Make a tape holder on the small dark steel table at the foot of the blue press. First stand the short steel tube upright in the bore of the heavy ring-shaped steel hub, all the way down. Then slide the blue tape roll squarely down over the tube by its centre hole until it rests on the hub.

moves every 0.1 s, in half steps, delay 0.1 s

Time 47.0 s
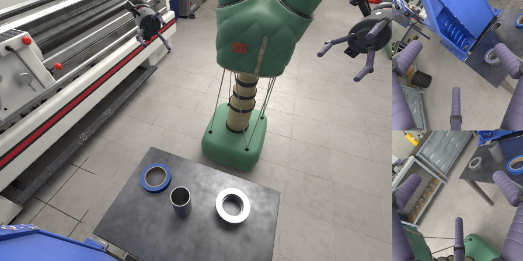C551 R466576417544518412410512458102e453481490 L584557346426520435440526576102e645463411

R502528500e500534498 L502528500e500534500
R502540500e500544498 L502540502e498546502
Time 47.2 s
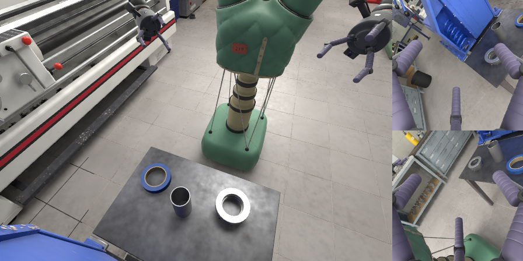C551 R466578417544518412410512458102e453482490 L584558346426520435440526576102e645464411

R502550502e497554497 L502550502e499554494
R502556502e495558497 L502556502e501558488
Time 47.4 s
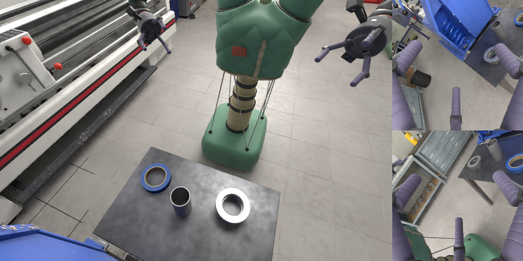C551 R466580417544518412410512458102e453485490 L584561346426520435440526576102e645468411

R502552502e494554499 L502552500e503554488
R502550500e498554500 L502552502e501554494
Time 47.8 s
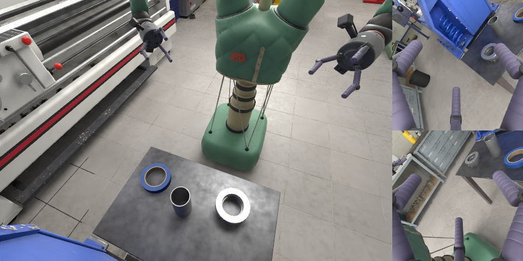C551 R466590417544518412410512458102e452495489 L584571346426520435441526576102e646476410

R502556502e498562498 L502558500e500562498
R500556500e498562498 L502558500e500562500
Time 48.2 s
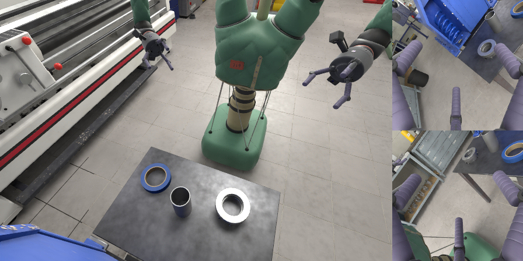C551 R466599417544518412410512458102e452504489 L584580346426520435441526576102e646486410

R502558502e500562498 L502556502e500560500
R500554502e500558500 L502554500e498560500
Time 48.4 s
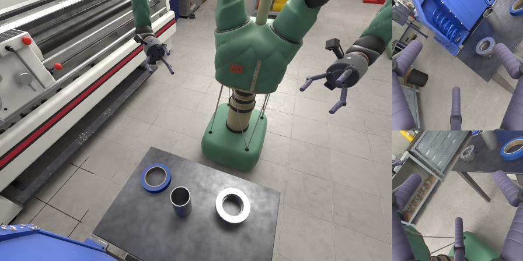C551 R466604417544518412410512458102e452509489 L584585346426520435441526576102e646491410

R500552502e500556500 L502552500e498556498
R502544500e500550498 L502546500e500550498
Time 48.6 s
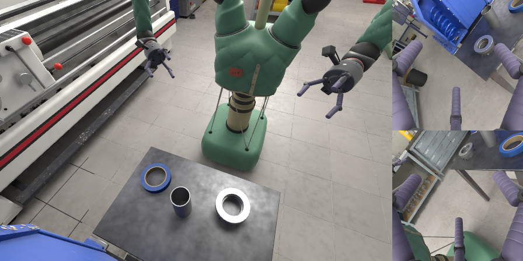C551 R466608417544518412410512458102e452514489 L584589346426520435441526576102e646496410

R502548500e500552498 L502548502e500552498
R502550500e498554498 L502552502e500556498
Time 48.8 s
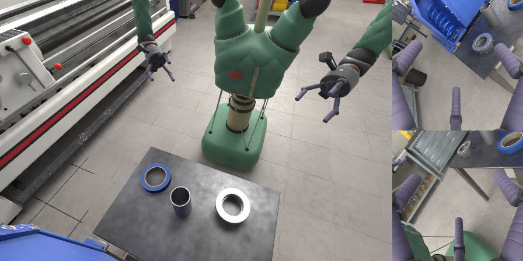C551 R465613417544518412410512458102e452518489 L584594346426520435441526576102e646500410

R502554502e498558500 L500554502e498558498
R502552502e498556500 L500552502e498558498
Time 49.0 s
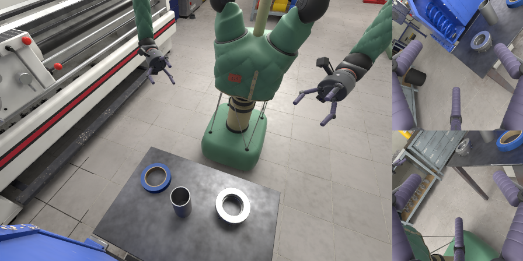C551 R466617417544518412410512458102e452522489 L584598346426520435441526576102e646504410

R502552502e500556500 L502550500e500556500
R502554500e500558498 L502554500e500558498
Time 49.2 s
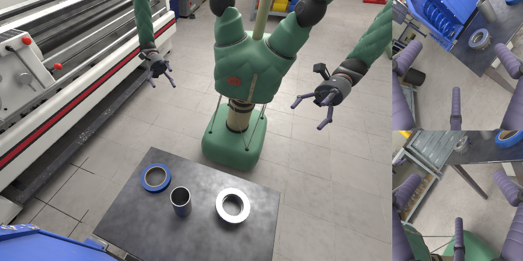C551 R466622417544518412410512458102e452527489 L584603346426520435440526576102e645509410

R502554500e500558498 L502554500e500558500
R500556500e500560498 L502556502e500560498
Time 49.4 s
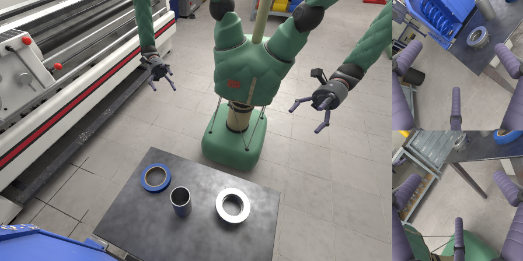C551 R466625417544518412410512458102e452531489 L584606346426520435440526576102e646513410

R500556500e500560500 L502556502e500560500
R502552502e502558500 L502554502e500558502
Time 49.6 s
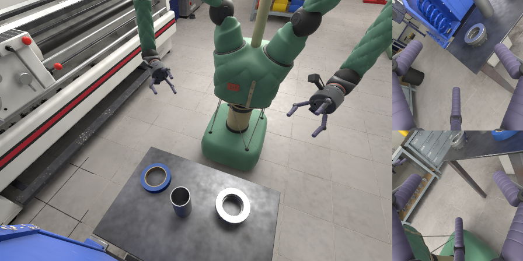C551 R466631417544518412410512458102e452536489 L584612346426520435441526576102e646518410

R502544502e506550501 L502546500e498552508
R502532502e504538501 L502534500e498540508
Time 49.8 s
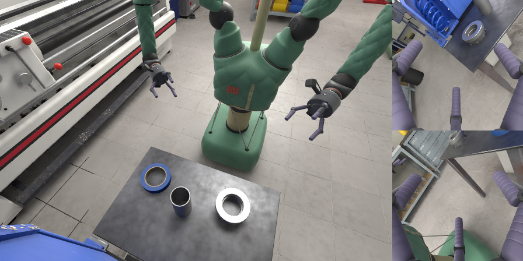C551 R466635417544518412410512458102e452541489 L584616346426520435441526576102e646523410

R502522500e502526498 L502520500e499526506
hold
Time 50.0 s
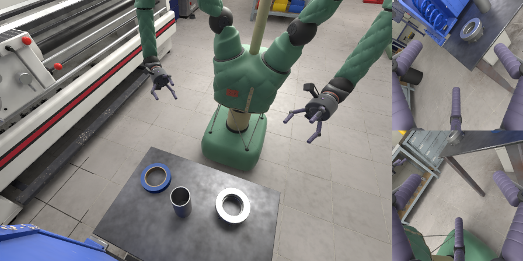C551 R466639417544518412410512458102e453544490 L584620346426520435440526576102e645526411

hold
L500502502
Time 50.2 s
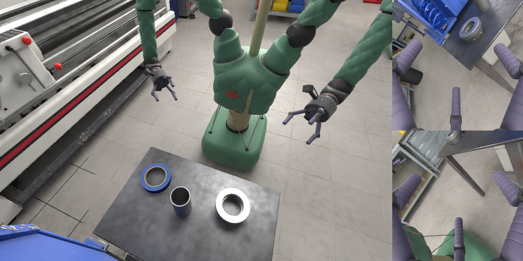C551 R466641417544518412410512458102e453546490 L584621346426520435440526576102e645528411

hold
hold
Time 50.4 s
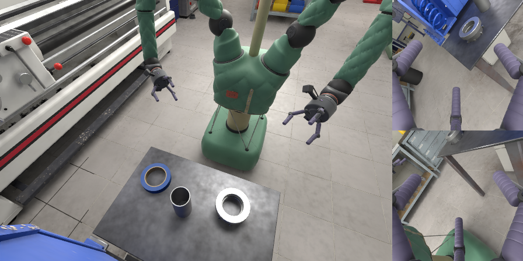C551 R466641417544518412410512458102e453546490 L584622346426520435441526576102e645528411

L502498500
hold
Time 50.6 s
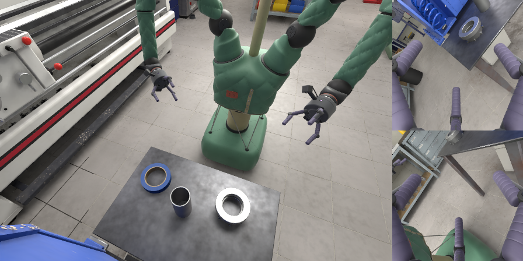C551 R466641417544518412410512458102e453546490 L584622346426520435440526576102e645528411

R503494488502500500500
R504490470506502499500
R509482439515504497500
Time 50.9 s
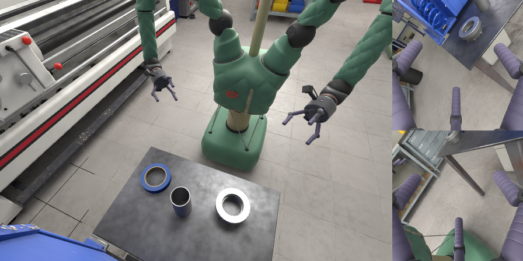C551 R466641416544518412410512458102e453546489 L584622346426520435440526576102e645528411

R514476409523506497500
R517470383529508496500
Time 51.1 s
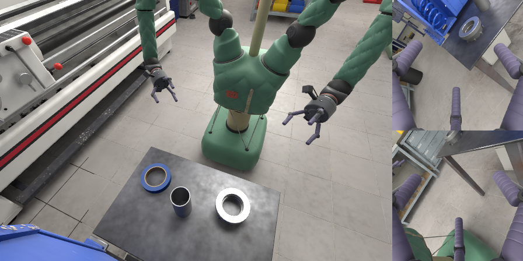C551 R466640412543521412410514459102e454544487 L584622346426520435440526576102e645528411

R520466371531510497500
R521464365531512497500
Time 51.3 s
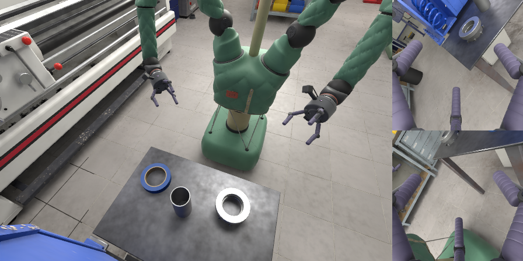C551 R467638403542527413409518462102e458540482 L584622346426520435440526576102e645528411

R522464363531514497500
R520462363531516497500
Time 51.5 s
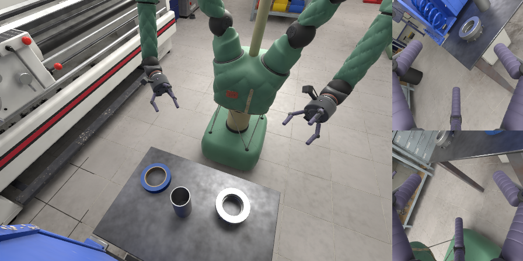C551 R469636393540534415409522466102e461536477 L584622346426520435440526576102e645528411

R520462363533516497500
R520464361533516497500
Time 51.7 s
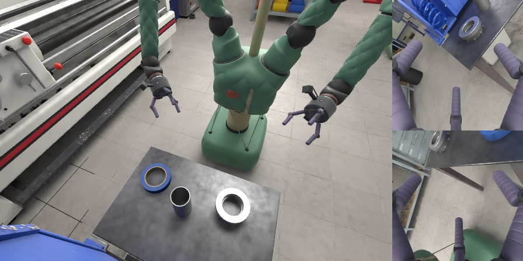C551 R471633381537542417408526472102e465532472 L584622346426520435440526576102e645528411

R521468359531516497500
R521472359531518499500
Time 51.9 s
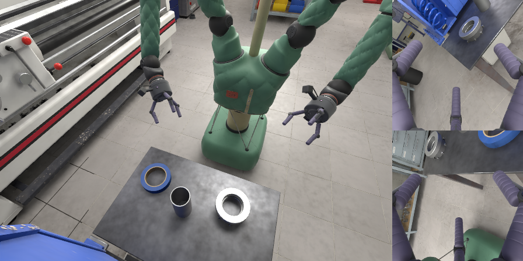C551 R473631370534549420407529478102e469529467 L584622346426520435440526576102e645528411

R521474359531518499500
R519478367529518500500
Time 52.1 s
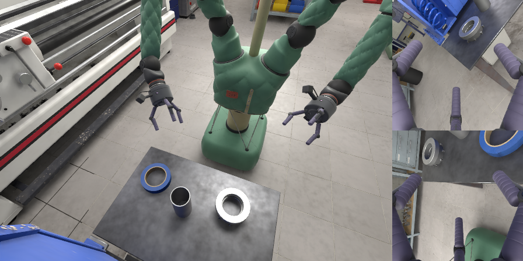C551 R474629362532554422407531483102e472528460 L584622346426520435440526576102e645528411

R517484377525518499500
R515488387522518501500
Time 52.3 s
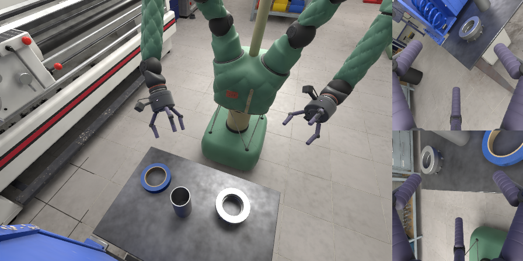C551 R476627348529563427406533492102e474528453 L584622346426520435440526576102e645528411

R514492390520516500500
R514494390520516500500
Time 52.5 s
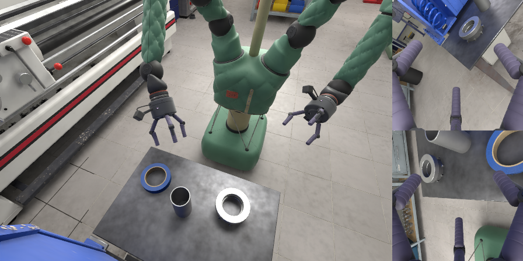C551 R478626338525567431406534499102e477530447 L584622346426520435440526576102e645528411

R515498387516514500500
R516500381
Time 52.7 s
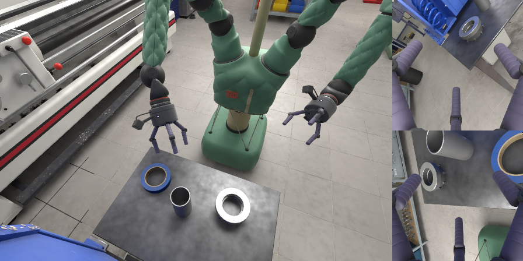C551 R479626329523571434406534504102e479532440 L584622346426520435440526576102e645528411

R517504385
R515504405
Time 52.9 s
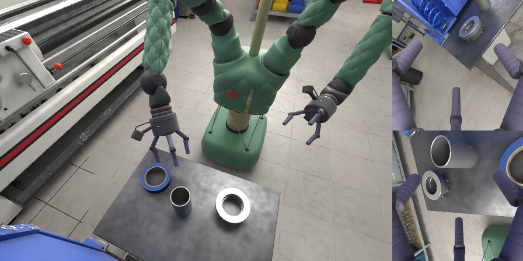C551 R481626320521574436406534508102e482536433 L584622346426520435440526576102e645528411

R511502433
R506500464
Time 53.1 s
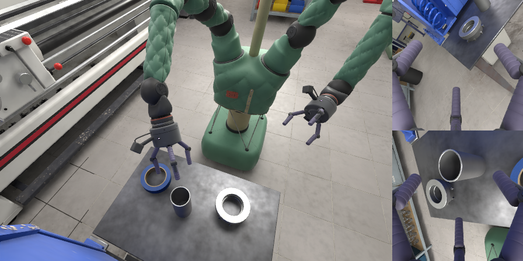C551 R482627312520575437406534509102e484542427 L584622346426520435440526576102e645528411

hold
hold
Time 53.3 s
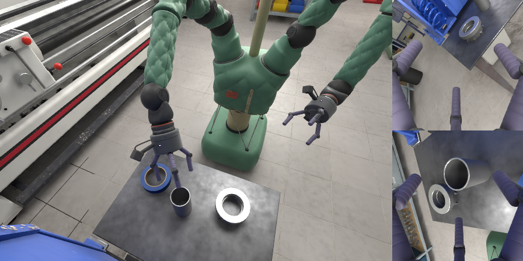C551 R483627306520575436406534510102e485545424 L584622346426520435440526576102e645528411

hold
R500498502
hold
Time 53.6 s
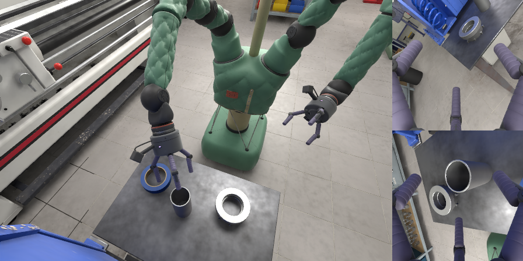C551 R483627306520574436406534510102e485545423 L584622346426520435440526576102e645528411

hold
R500496502
R499494504
hold
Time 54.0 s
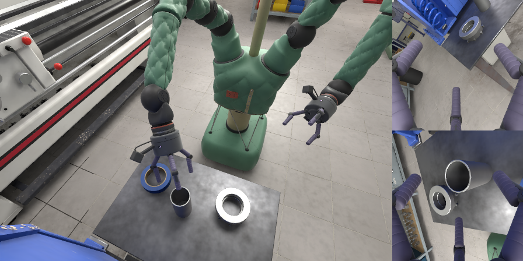C551 R483627306520574436406534510102e485545423 L584622346426520435440526576102e645528411

hold
hold
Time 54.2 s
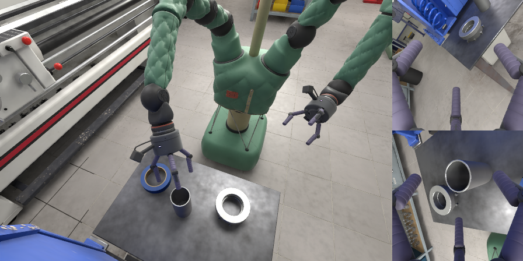C551 R483627306520574436406534510102e485545423 L584622346426520435440526576102e645528411

R502506492
R504520480
R510538465
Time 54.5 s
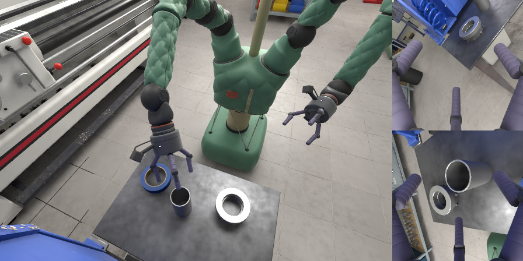C551 R483627306520574436406534510102e485545423 L584622346426520435440526576102e645528411

R512548455
R514550454500500500500
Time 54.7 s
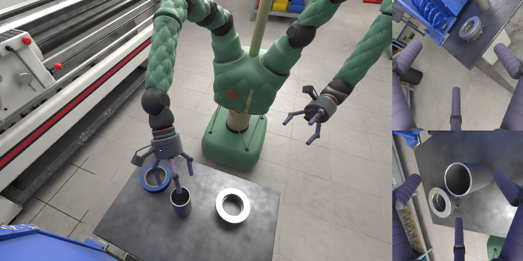C551 R483630303520574436406534510102e486549421 L584622346426520435440526576102e645528411

R514546456
R512536464
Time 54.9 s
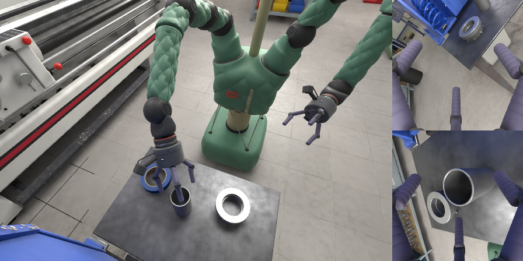C551 R485634299520575436406534510102e487554417 L584622346426520435440526576102e645528411

R508526473
R505514485
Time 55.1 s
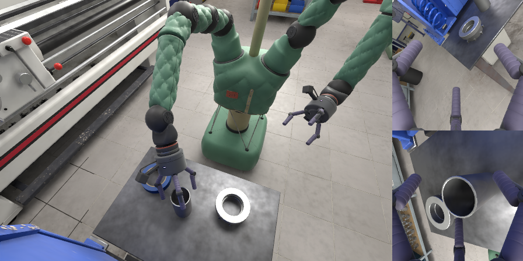C551 R486638296520575437406534510102e489559414 L584622346426520435440526576102e645528411

hold
hold
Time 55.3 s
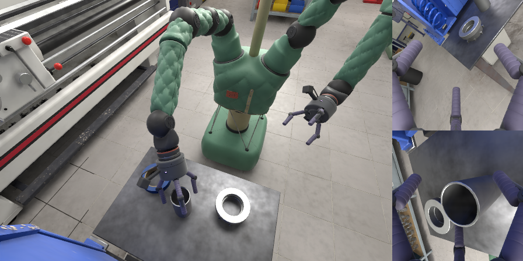C551 R486640294520575436406534510102e489562413 L584622346426520435440526576102e645528411

R500496500500500500460
R500496502500500500460
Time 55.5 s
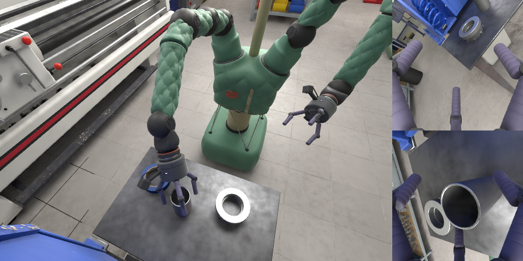C551 R486640293520574436406533510102e489562412 L584622346426520435440526576102e645528411

R500496502500500500460
hold
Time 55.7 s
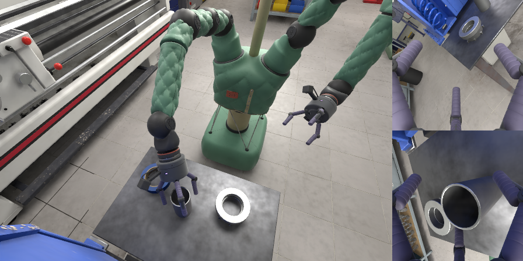C551 R486640293520575437406533510101e490563412 L584622346426520435440526576102e645528411

R500496502500500500465
hold
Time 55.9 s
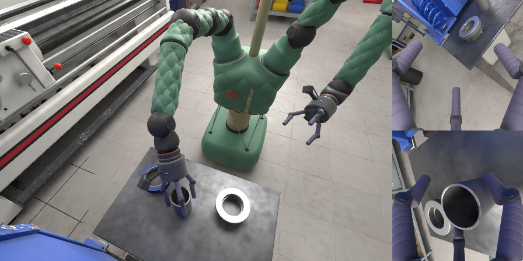C551 R486640293520575436406533510081e490563412 L584622346426520435440526576102e645528411

hold
hold
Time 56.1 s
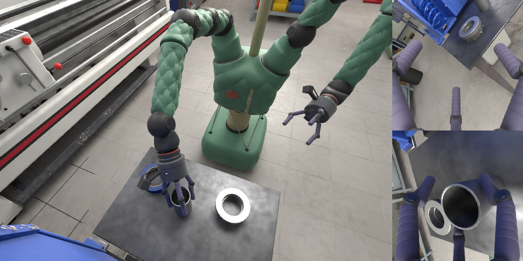C551 R486640293520575437406534510070e490563412 L584622346426520435440526576102e645528411

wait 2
R500478502
R500458502
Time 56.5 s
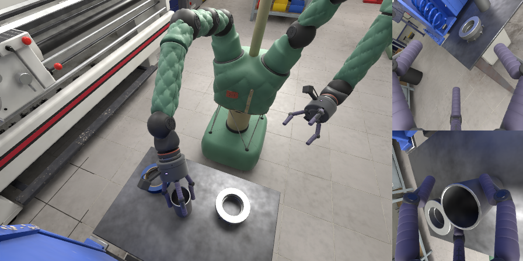C551 R486640293520575437406534510070e490563412 L584622346426520435440526576102e645528411

R506422501500496498500
R518394500501492496500
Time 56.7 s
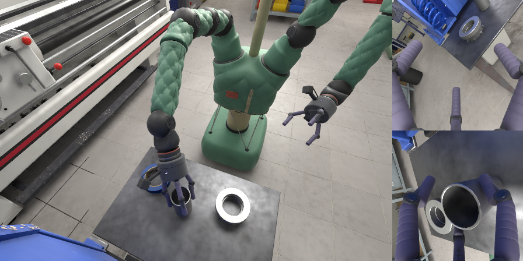C551 R487639293520575437406534510070e490562413 L584622346426520435440526576102e645528411

R553398501501488494500
R586418498502486492500
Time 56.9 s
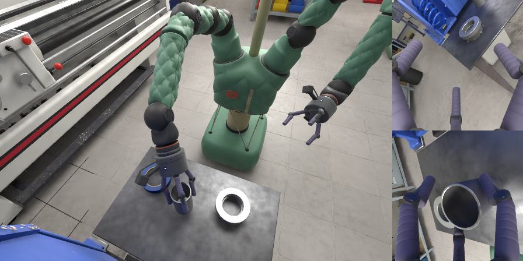C551 R488632293522575437406534508070e490559413 L584622346426520435440526576102e645528411

R617454497504484491500
R630484494504484491500
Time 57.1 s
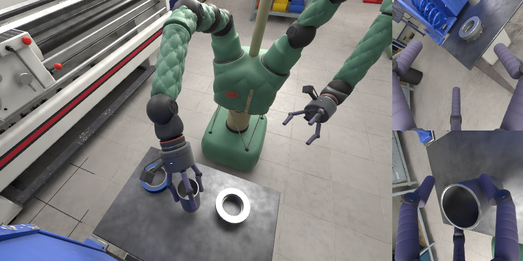C551 R496623293527575439407537504070e493555414 L584622346426520435440526576102e645528411

R632500494504484491500
R628506495502484490500
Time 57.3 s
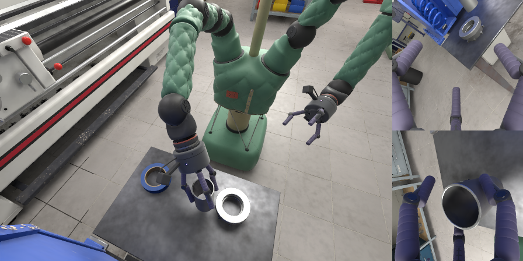C551 R506623292531575441408539500070e496554413 L584622346426520435440526576102e645528411

R607504497502486492500
R580502499501490494500
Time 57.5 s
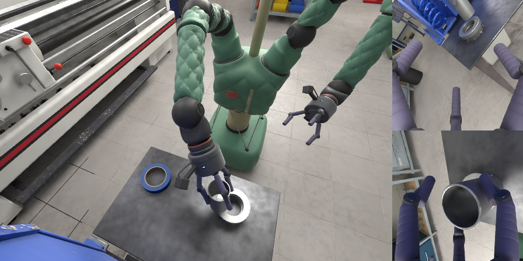C551 R517624292536574444409541497070e500555411 L584622346426520435440526576102e645528411

R547498500501494496500
R522496503
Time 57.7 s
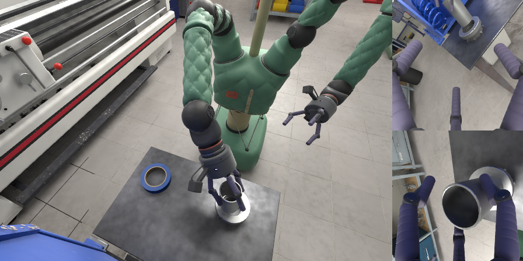C551 R523624291538574445410543494070e503556410 L584622346426520435440526576102e645528411

hold
hold
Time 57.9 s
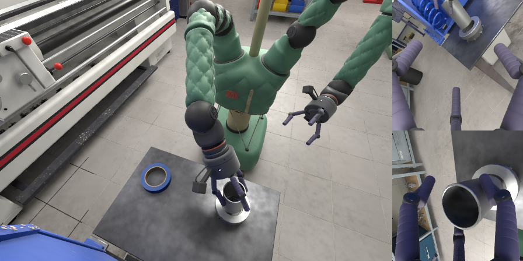C551 R525625291539574445410543494070e504556409 L584622346426520435440526576102e645528411

hold
hold
hold
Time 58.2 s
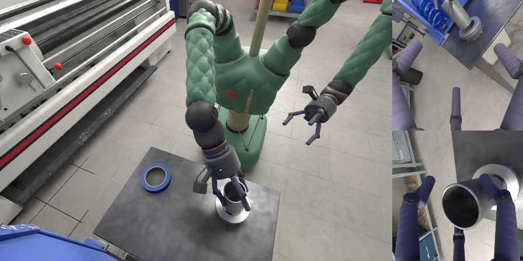C551 R525625291539574445410543494070e505556409 L584622346426520435440526576102e645528411

R499502506502500498500
R499510506
R501520506
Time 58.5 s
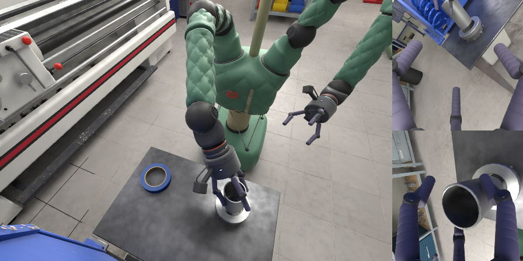C551 R525625291539574446410543494070e505556409 L584622346426520435440526576102e645528411

R501524506
R503524507
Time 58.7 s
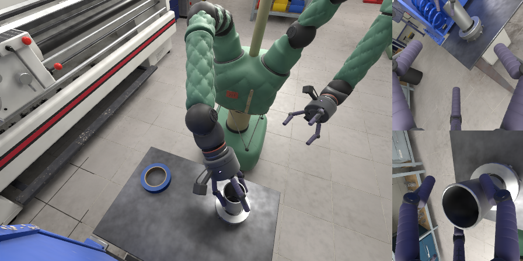C551 R525627292540574446410544494070e505557409 L584622346426520435440526576102e645528411

R503522507
R501516504
